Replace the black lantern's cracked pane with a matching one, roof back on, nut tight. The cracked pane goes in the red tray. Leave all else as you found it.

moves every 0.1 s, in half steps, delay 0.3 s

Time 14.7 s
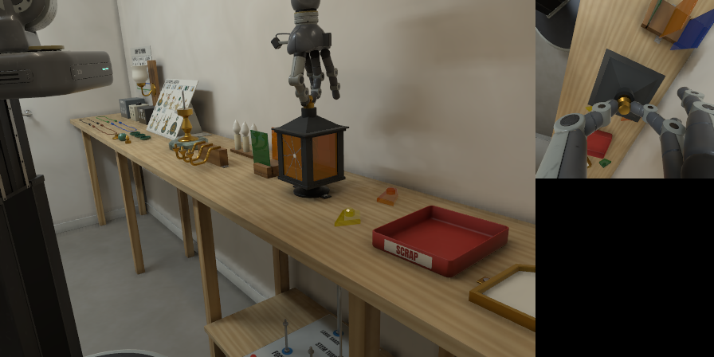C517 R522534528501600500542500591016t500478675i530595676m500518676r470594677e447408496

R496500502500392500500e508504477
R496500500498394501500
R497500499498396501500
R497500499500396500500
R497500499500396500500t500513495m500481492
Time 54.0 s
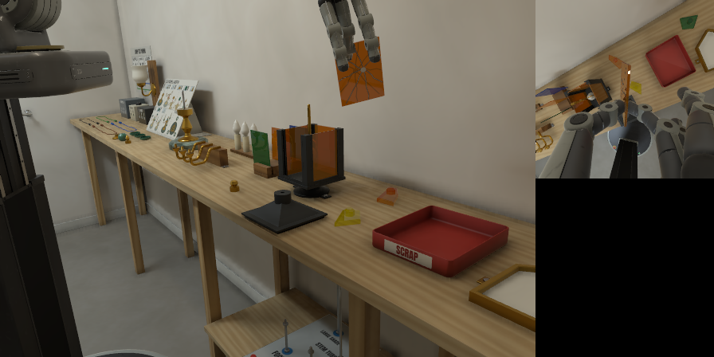C517 R540506474524596517518513402000t500489675i530595676m500510677r470595676e436395469

R564512392491438461500
R560524402487438458500
R553538414485440457500
R543556426481442454500
R537572437480440450500
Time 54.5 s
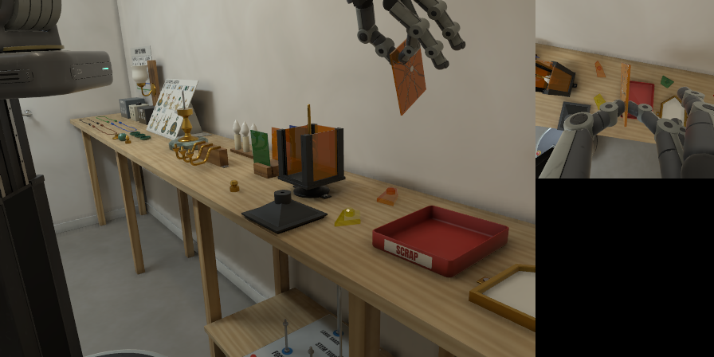C517 R558510446541586530572489431000t500489675i530595676m500510677r470595676e442408442

R529584454480444450500
R519592466478452451500
R513596480477456453500
R506598489477460455500
R502600495478466457500
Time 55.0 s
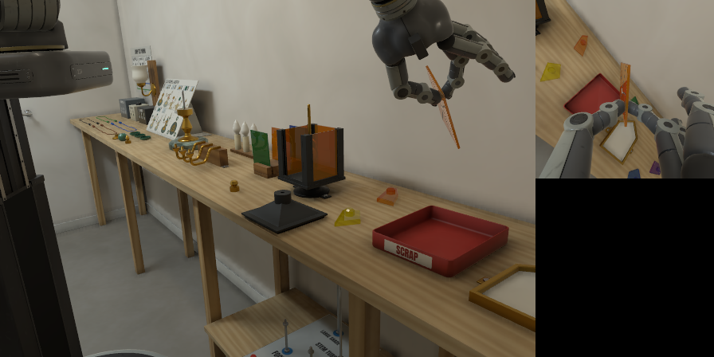C517 R567530430557572540582445483000t500489675i530595676m500510677r470595676e441434414

R500598500479470459500
R499592503478472461500
R499576503483478468500
R499552503489486479500
R498526501495494489500
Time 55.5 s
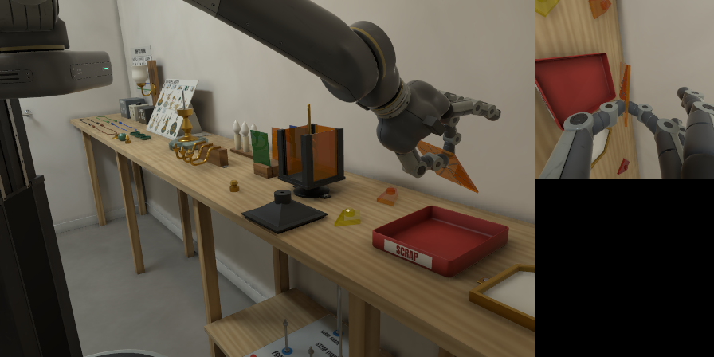C517 R569555428567558547554419523000t500489675i530595676m500510677r470595676e436468398

R499510503
hold
hold
hold
hold
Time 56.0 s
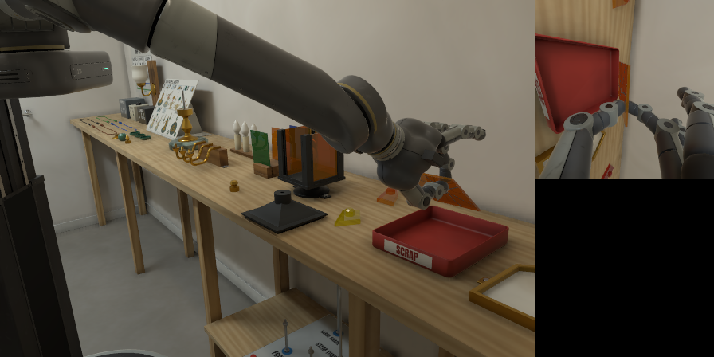C517 R569563428569553549543415530000t500489675i530595676m500510677r470595676e433480397

hold
R499498503
hold
R500498500
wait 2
R505514502t500522488m500466480r500499501
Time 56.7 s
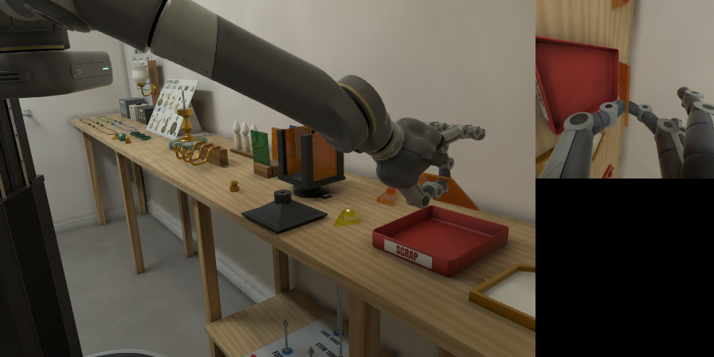C517 R568563429569553549544415530000t500489675i530595676m500510677r470595676e433479397

R510528504t500519491m500471485
R515542509t500516492m500475487
R516546508t500515494m500477489
R513548506t500513494m500479490
R507544501498500501500t500512495m500480491
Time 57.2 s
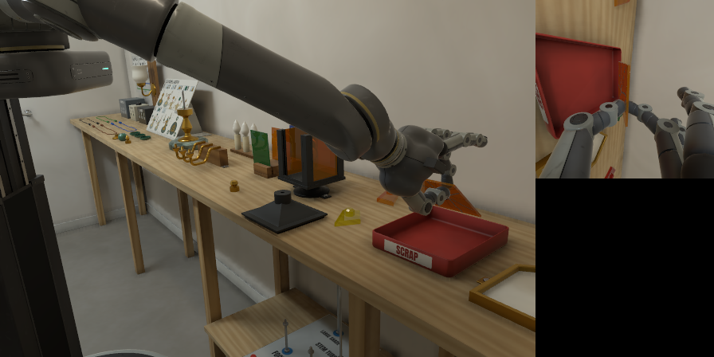C517 R571568430569553549544415530000t500489675i530595676m500510677r470594676e436484399

R495540493495500504500m500481491
R485532489492500507500t500509496m500486493
R485526491489500515500t500503499m500495498
R491520495485500521500t500499500m500501500
R495516498482500525500t500499499m500502500
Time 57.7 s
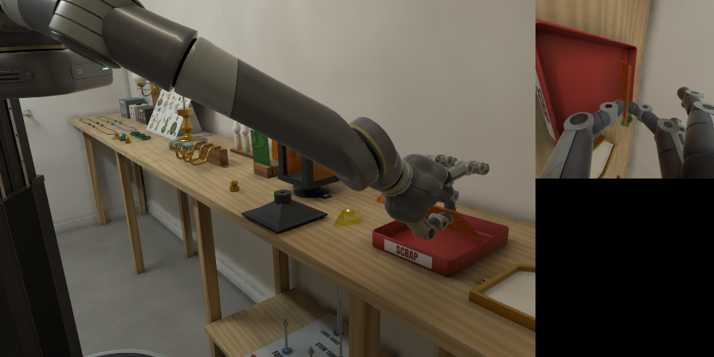C517 R571580429567557548546418533000t500489675i530595676m500510677r470594677e439491404

R495516498481500527500t500501499m500501500
R497516497481500527500t500500499m500501500
R498516496481500527500t500497499i500502499m500504500r500502499
R499514498479500528500t500494499i500515492m500506500r500515492
R500514500479500528500t500495499i500517491m500506500r500520489
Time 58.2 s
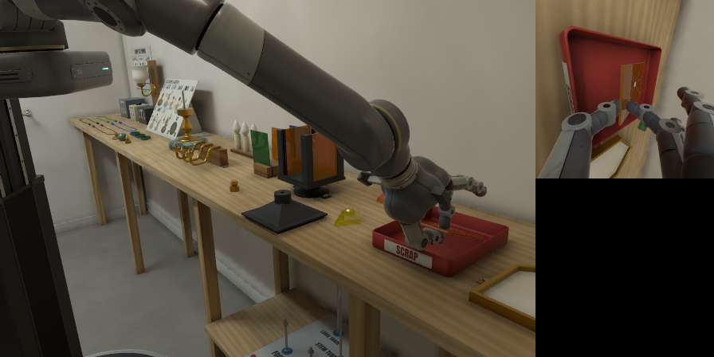C517 R569586428552576537562436544005t500485676i530595676m500513678r470594677e451478413

R500512500484500524500t500493499i500516490m500506500r500520488
R500508500490500517500t500494500i500514490m500504501r500515490
R500506500493500509500i500512491m500503501r500510492
Rt500502499i500509493m500497499
R498502501t500509498i500499501m500489496r500500499
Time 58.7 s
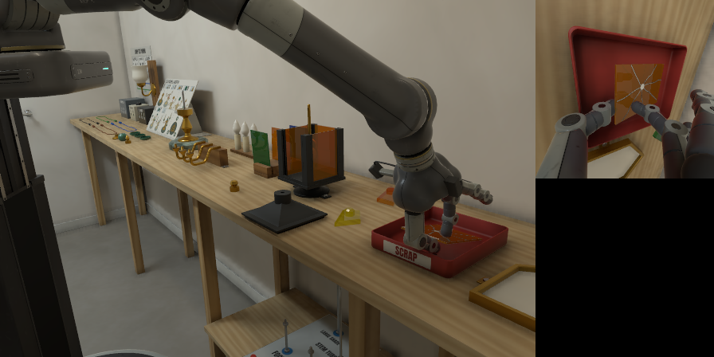C517 R568589427534591525574458552023t500476675i530615665m500523678r470618663e462476428

Rt500513496i500492506m500482493r500496503
R497500499m500483494r500494505
R491496493t500509497i500492506m500486496r500495504
R482492488t500507498i500492505m500489497r500496503
R479480485t500505498i500492505m500492498
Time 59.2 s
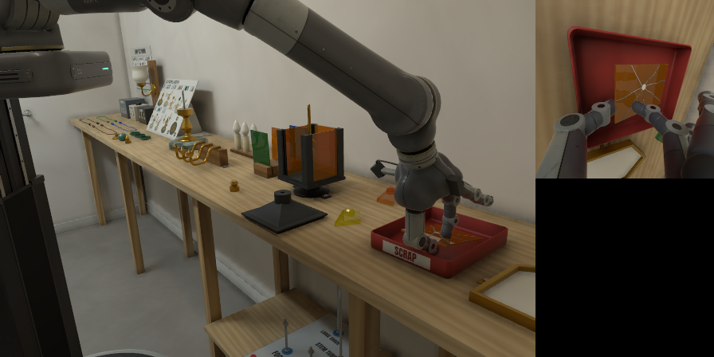C517 R568589427533591524574459553021t500477675i530616664m500522677r470613666e462475429

R480464487t500503499i500492505m500495499
R491432493499506503500t500502500i500493504m500498500r500501499
R497404499502514506500i500498501r500503497
R501382502504528509500t500495501i500519487m500505502r500514489
R499372503505540511500r500516487
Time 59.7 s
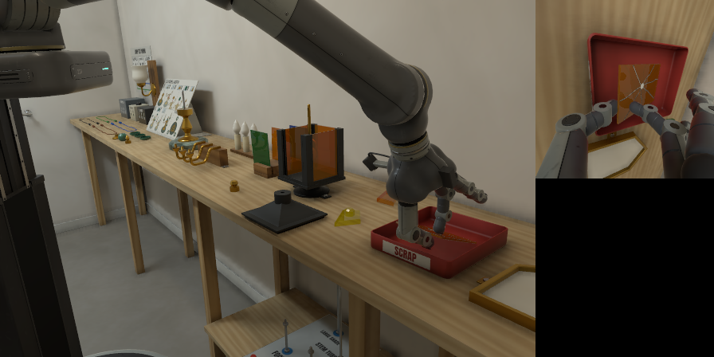C517 R564581424534591523575459551014t500480675i530604672m500517676r470609669e459463424

R500368506503546512500i500516488r500513489
R498370512503548512500r500507493
R492374529505554511500r500503497e482398561
R485382549506558509500
R475404577505560507500r500503497
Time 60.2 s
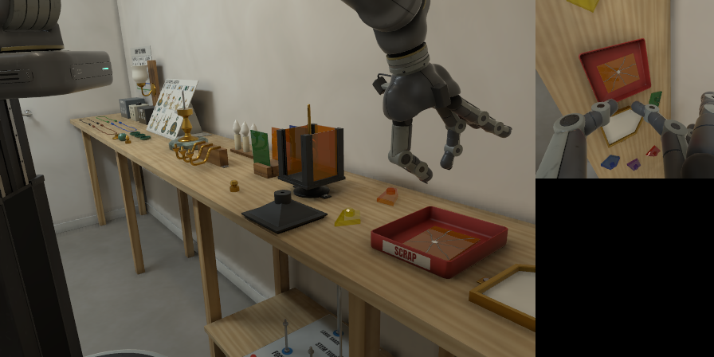C517 R563547425533593513592465519023t500476676i530624658m500522678r470620661e456434434

R465430600503560507500r500503497
R459462618502556506500r500503497
R457484623503552503500r500503497
R456496621503548501500r500505496
R458500621503544501500
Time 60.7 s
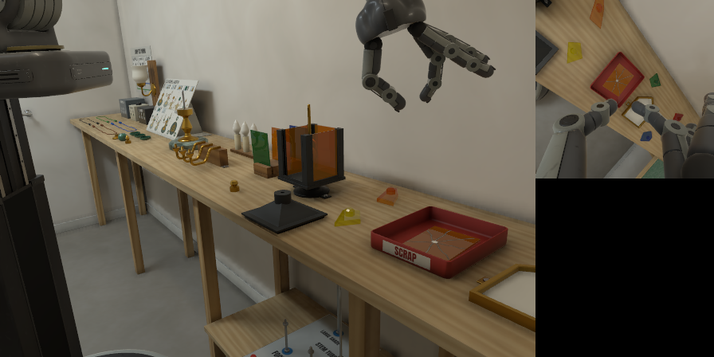C517 R555524446532595500589470465023t500475676i530625657m500522678r470617664e449409459

R458500621502542499500
R459500616502542499500r500505495
R460500613501542497500r500504496
R459500612501540497500r500504496
R459502612500540496500r500503497
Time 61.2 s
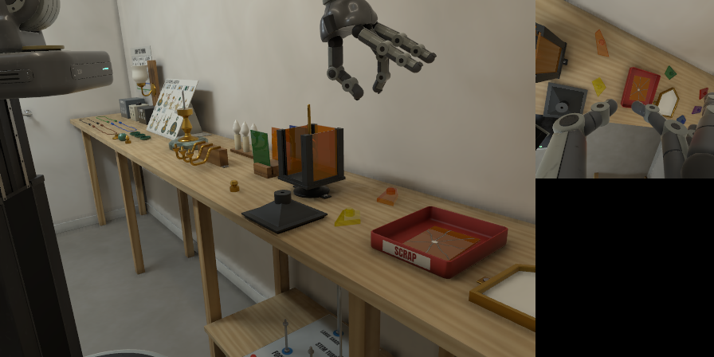C517 R543524478530595490565472429023t500475676i530625657m500522678r470621660e442401488

R460502613500542496500
R459502616500542494500
R458500619499542492500r500503497
R455500622501544491500r500503497
R455500624500546489500r500503497
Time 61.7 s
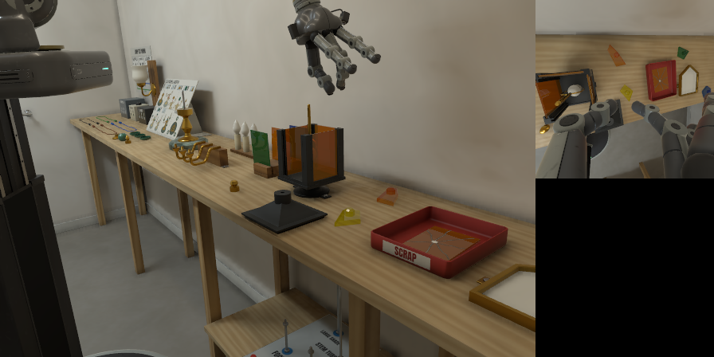C517 R532524509528594479530471409023t500475676i530625657m500522678r470619662e432402515

R455502624500544489500r500507494
R455502624501544487500
R456502621501544487500r500507493
R455502622500544485500r500503497
R455504622500544485500r500502498e468564565
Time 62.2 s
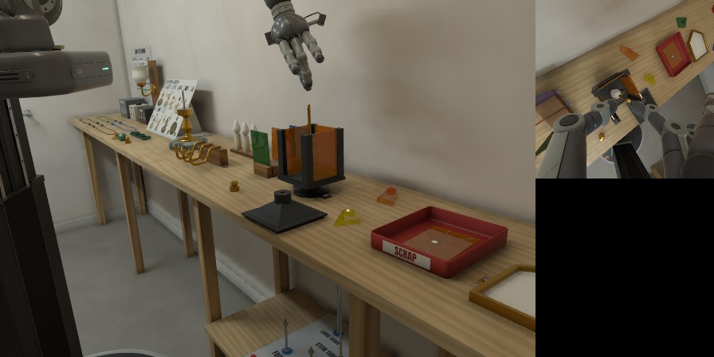C517 R519524542527591468486471405023t500475676i530625657m500522678r470622660e419411540

R455510622500544483500r500504496e477574559
R458524614499548481500
R465554599499552477500
R475580577500550474500r500503498
R487598542499542477500
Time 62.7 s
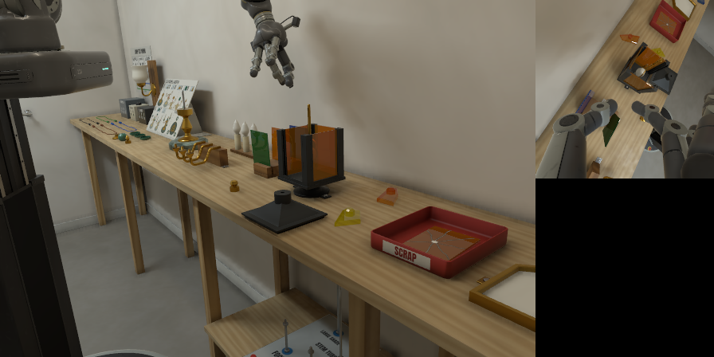C517 R506526576525587457442478422023t500475676i530625657m500522678r470622659e410431558

R496596512501534482500
R502570499502522488500
R505540496501512493500
hold
R501504497
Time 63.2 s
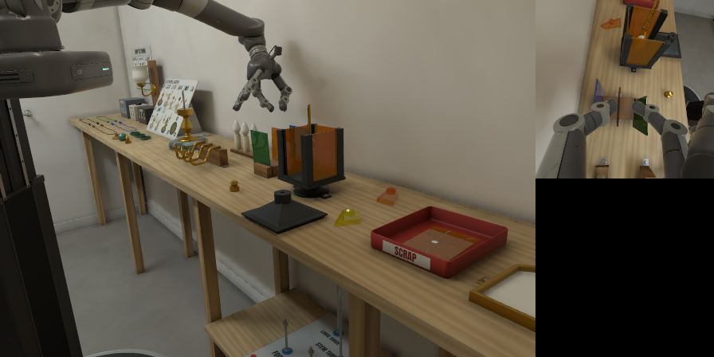C517 R502548587523582447414491449023t500475676i530625657m500522678r470624657e413459565

R500500500
R500500500500500500500
hold
hold
hold
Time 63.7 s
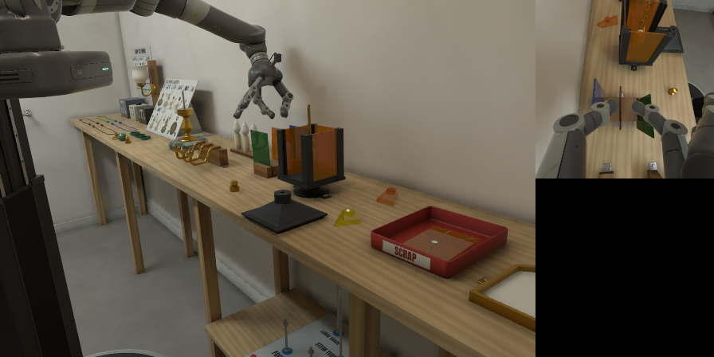C517 R502550587523582447413493451023t500475676i530625657m500522678r470625657e414461565

hold
R499500498
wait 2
R502516499t500501500m500498500
R506536500t500505500m500495500
R506552500m500495500
R506556500t500505500m500495500
R504548500t500505500m500495500
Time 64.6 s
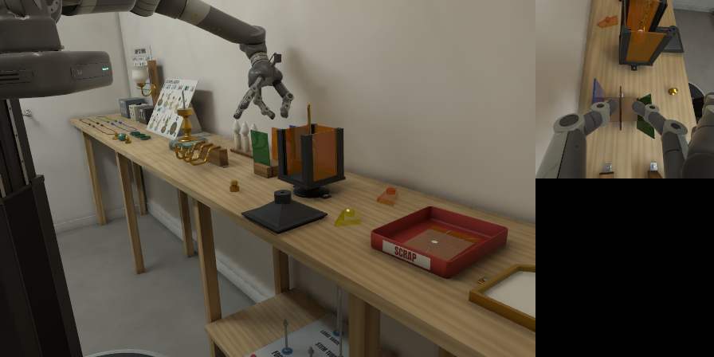C517 R503553587523582447413493451022t500476676i530625657m500521678r470625657e415464565

R502536499t500505500m500495500
R500520500t500505500m500495500
Rt500505500m500495500
Rt500505500m500494500
Rt500505500m500498499
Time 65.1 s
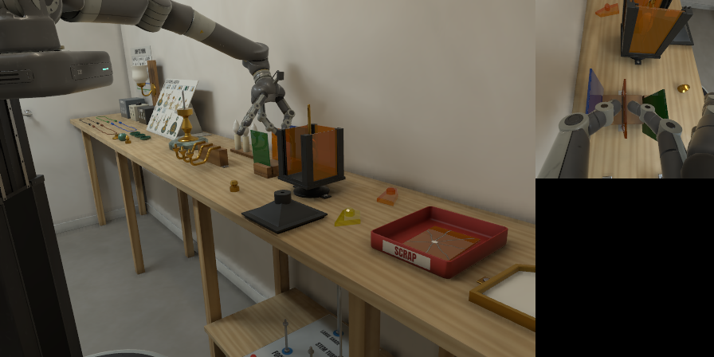C517 R504565586523581447413492451006t500483676i530625657m500513678r470625657e418472564

Rt500508496i500497502m500485493r500497503
Rt500517491i500493506m500471483r500493506
R500496500t500524485i500492506m500460474r500493506
R500482500t500524486i500492506m500462475r500492506
R500464500t500524487i500492506m500461476r500492506
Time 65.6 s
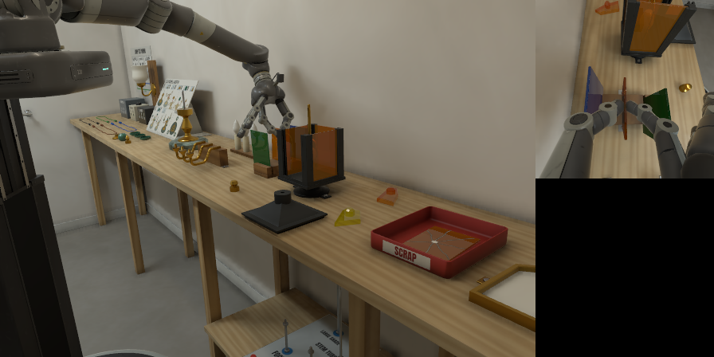C517 R504566587523582447413493451000t500488675i530621659m500509678r470622659e418472564

R499438498i500492505r500492506
R499412498i500492505r500492505
R500392500i500492505r500492505
R500386500i500492505r500492505
R499404498i500492504r500492505
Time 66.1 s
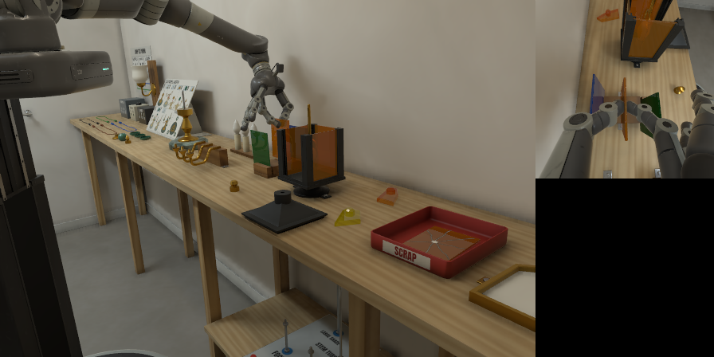C517 R504553587523582447413493451000t500489675i530609669m500509677r470610669e415463565

R499430498499498503500i500491504r500494503
R500456500494484511500
R500472500487466522500
R500474496484446535500i500498501r500497501
R500466494481430544500
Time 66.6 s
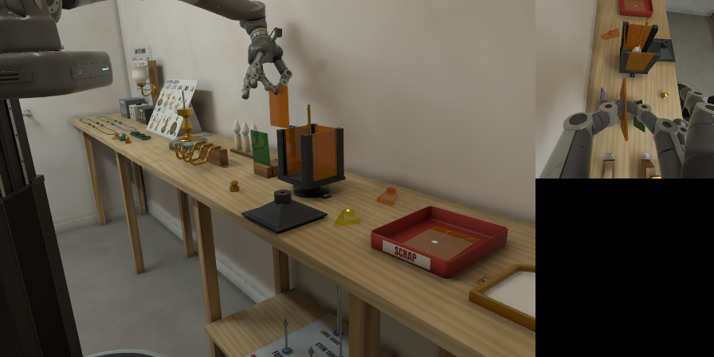C517 R504530587523582448417489446000t500489675i530596675m500509677r470599675e413449563

R500464489477424550500
R501470487476422553500
R504474483478422552500
R502478478478422552500
R501482471478422552500
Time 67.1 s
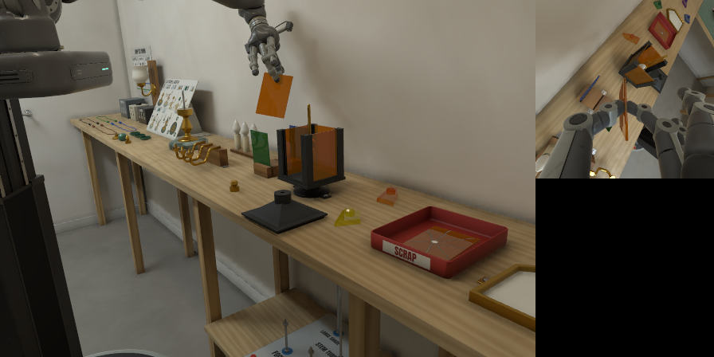C517 R504522585523582447478452415000t500489675i530594676m500509677r470596676e415441560

R502486469478422552500
R504490466477422550500
R504494462478420552500
R503496460478422552500
R504498457477422550500
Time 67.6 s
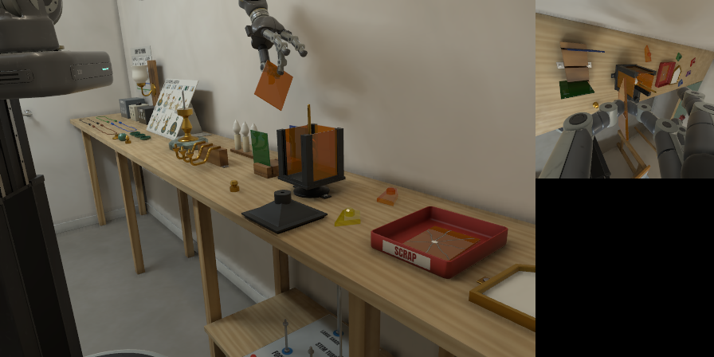C517 R505518577523582447563446444000t500489675i530594676m500509678r470596676e417429554

R504498457476422553500
R504498457476422553500
R505498455478422552500
R505498455478420552500
R504498457477422550500
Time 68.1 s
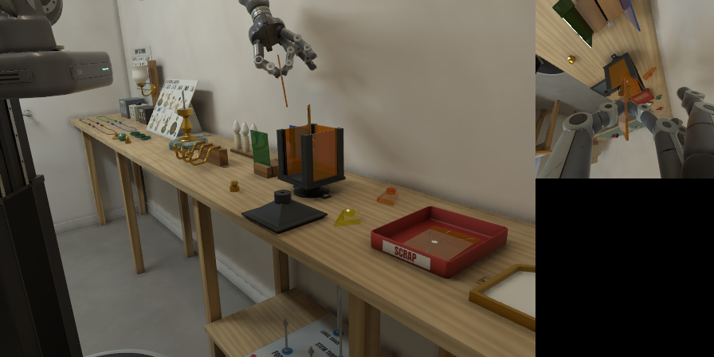C517 R506518566523582447597485519000t500489675i530594676m500509678r470596676e421420545

R504500457477422550500
R504500457478422552500
R503498455476422553500
R505498455477422550500
R504498457477422550500
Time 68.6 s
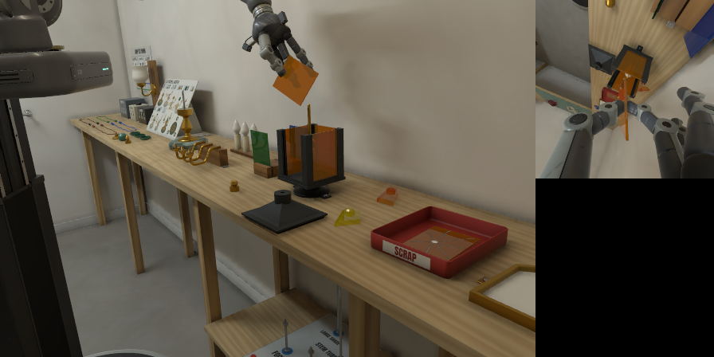C517 R508518554523582447551536578000t500489675i530594676m500509678r470596676e425412536

R506498457478420552500
R511504448476420553500
R509502453477422550500
R504500457477422550500
R504498457477420550500
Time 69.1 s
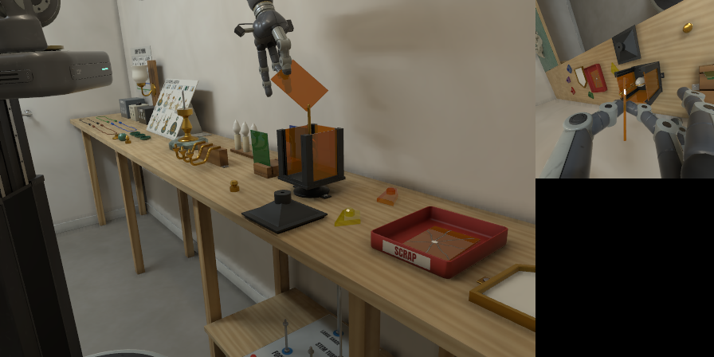C517 R509517542523582447462557573000t500488675i530594676m500509677r470596676e429407526

R506500457477420550500
R505502459477420550500
R504502462477422550500
R504504466478426548500
R501508471481432544500
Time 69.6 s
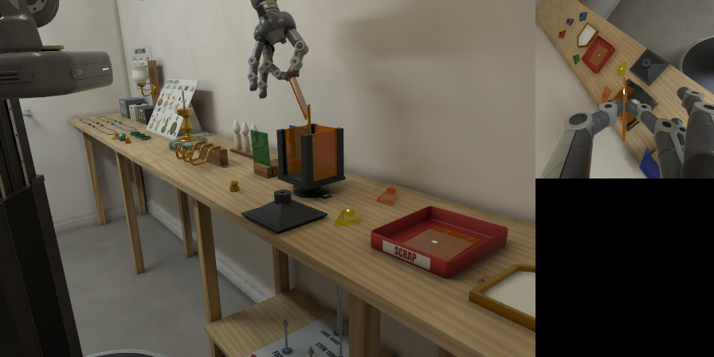C517 R511518530523582447405531507000t500488675i530594676m500509677r470596676e432403517

R501508482485450532500
R501508491491470521500
R501504497496486510500
R501500497499496503500
hold
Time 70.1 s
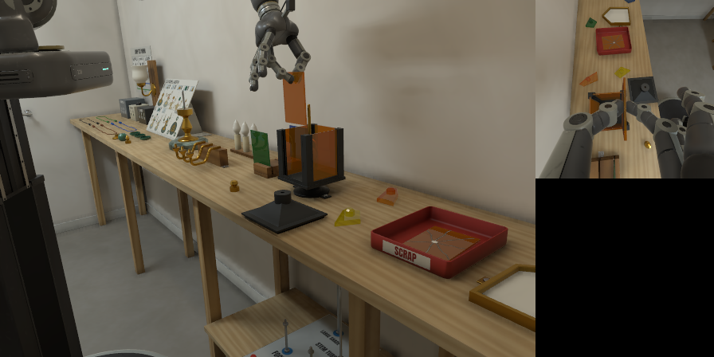C517 R511520523523582447412494453000t500488675i530594676m500509677r470596676e434402512

hold
R498502494504500500500
R495504487511500500500
R493506483512500502500
R494510485512500502500
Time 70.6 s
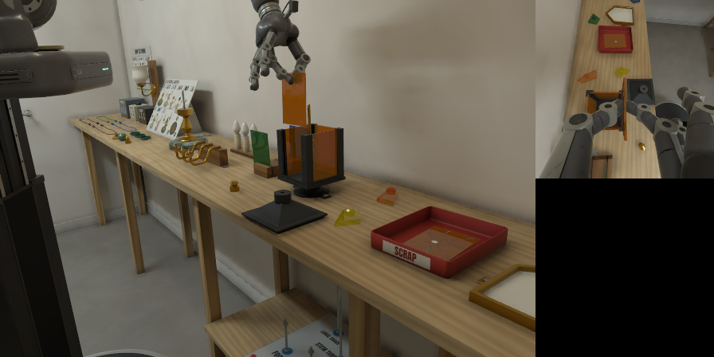C517 R511520523523582448413493451000t500488675i530594676m500509677r470596676e434402511

R498512494
R499512498
R500508500
R502506495
R504504494
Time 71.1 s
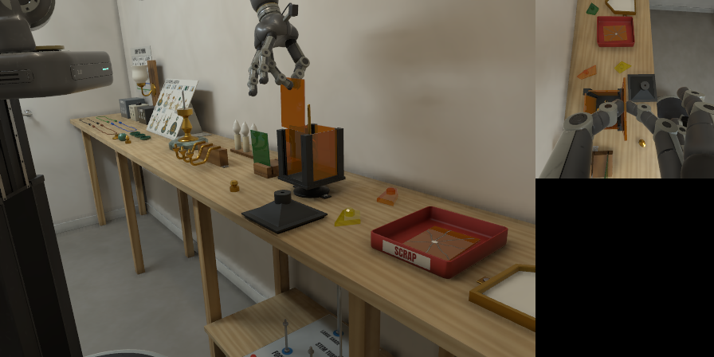C517 R510523520522586454413496451000t500488675i530594676m500509677r470596676e434400507

R502502495
R499504498497500499500
R498510501495500498500
R496514506494500496500
R495514509494500496500
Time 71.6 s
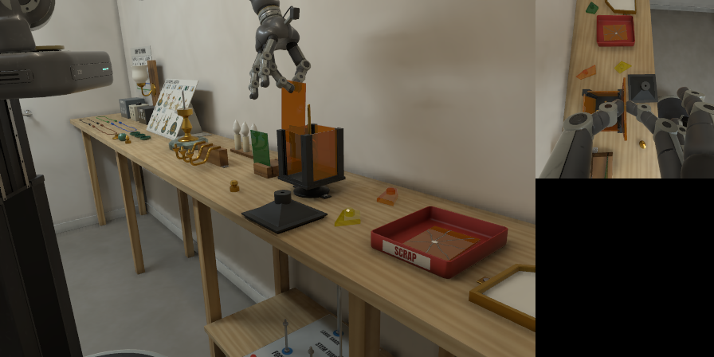C517 R511525519523586454413496451000t500488675i530594676m500509677r470596676e435400507

R493518509494500496500
R495524509494500496500
R498516505
R499504503
hold
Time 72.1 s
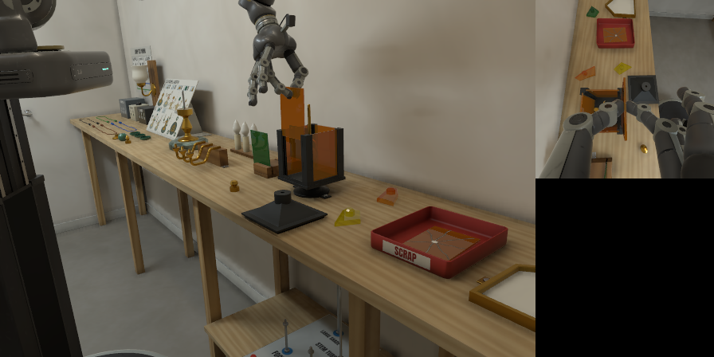C517 R509530521525582449413496451000t500488675i530594676m500509677r470596676e436404512

hold
R500516500
R500534500
R500550500
R500558500
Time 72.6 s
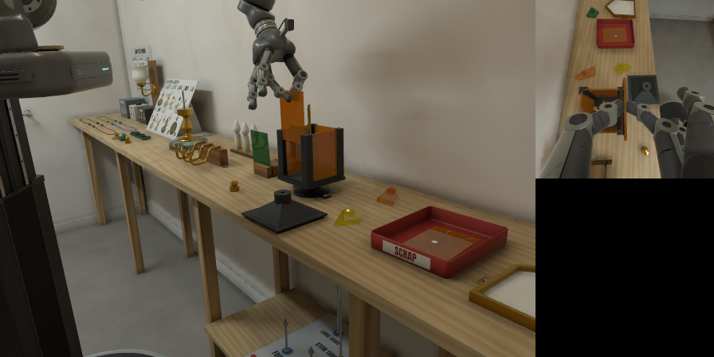C517 R509532522525582449413497451000t500488675i530594676m500509677r470596676e437405513

R499562498
R500560500
R500556500
R500550500t500519490m500470483r500499500
R500536500t500506497m500489495
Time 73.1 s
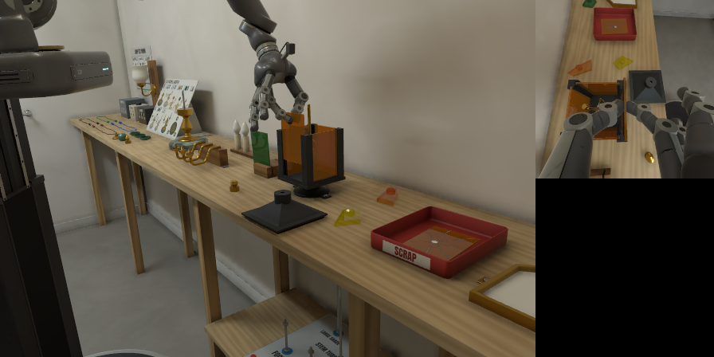C517 R509548522525582449413496451000t500488675i530594676m500509677r470596676e443414518

R499524498t500499500m500501500r500501500
R497512499t500498500m500502500r500501500
Rt500497500m500502500
Rt500496500m500503500
Rt500493500i500514493m500507500r500514492
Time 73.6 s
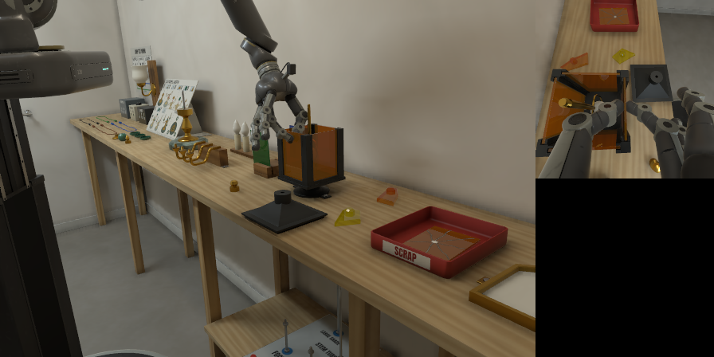C517 R509557522525582449413496451001t500486675i530594676m500511678r470596676e446420521

Rt500495500i500520489r500517490
Rr500516490
R500498500t500497500i500514490m500504500r500514490
R500484500t500494500i500511492m500506500r500511492
R500466500i500509493m500505500r500509493
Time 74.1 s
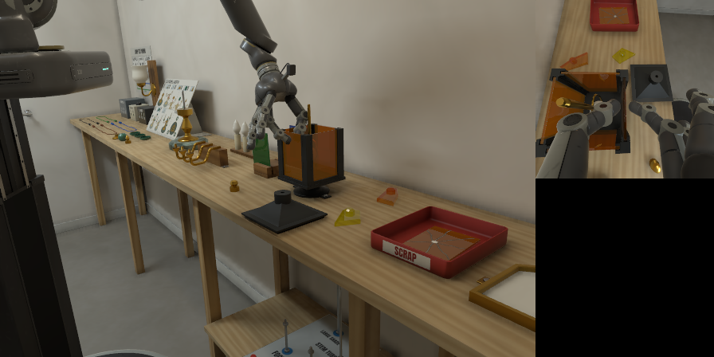C517 R509557521525582449413497451015t500480675i530612667m500518678r470611667e446420520

R497454493498496501500i500505496
R491452484496490502500t500496500i500503498m500503500
R476466456496484502500t500489500m500511500
R460484423495476498500t500485500m500515500r500501499
R450502404493472492500m500512500
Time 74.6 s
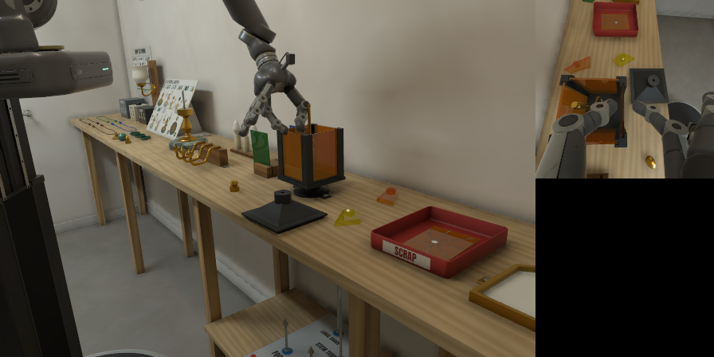C517 R508548520527582449415496448027t500474675i530624657m500524678r470624658e442413518

R445512402492468490500t500493500i500502498
R451524423492470490500e467492535
R466536447491476489500e477522565
R477544464490480485500e487548581
R481546469491480484500e500560575
